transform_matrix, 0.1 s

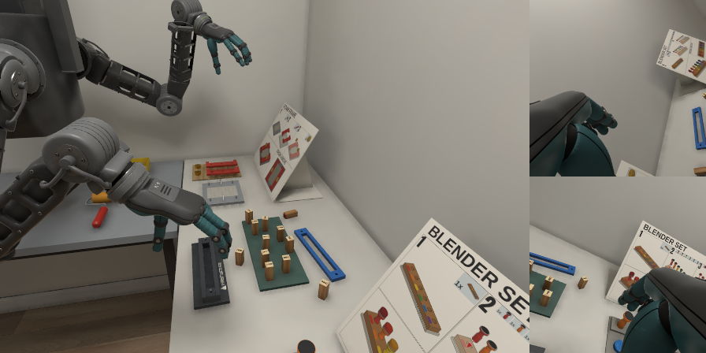R 392 -501 230, 9 6 -99, 97 -21 8, 96, tips 15 -12 123, 21 106 124, 4 106 125, -13 107 122. L 528 56 457, 33 -10 -94, -60 74 -29, 96, tips 15 12 123, 21 -106 124, 4 -106 125, -13 -107 122. Base. Camera 429 -928 562, 19 88 -44, 98 -21 1
right matrix: 0.208 0.974 0.095 0.392 0.975 -0.215 0.063 -0.501 0.082 0.079 -0.994 0.230; gripper: 0.096; thumb: 0.015 -0.012 0.123; index: 0.021 0.106 0.124; middle: 0.004 0.106 0.125; ring: -0.013 0.107 0.122
left matrix: -0.729 -0.599 0.330 0.528 -0.659 0.745 -0.104 0.056 -0.184 -0.293 -0.938 0.457; gripper: 0.096; thumb: 0.015 0.012 0.123; index: 0.021 -0.106 0.124; middle: 0.004 -0.106 0.125; ring: -0.013 -0.107 0.122
base: 0.000 0.000 0.000

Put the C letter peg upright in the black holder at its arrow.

right matrix: 0.208 0.974 0.095 0.393 0.975 -0.214 0.062 -0.502 0.081 0.079 -0.994 0.231
left matrix: -0.729 -0.599 0.330 0.529 -0.659 0.745 -0.104 0.055 -0.184 -0.294 -0.938 0.458
base: 0.057 0.000 0.000
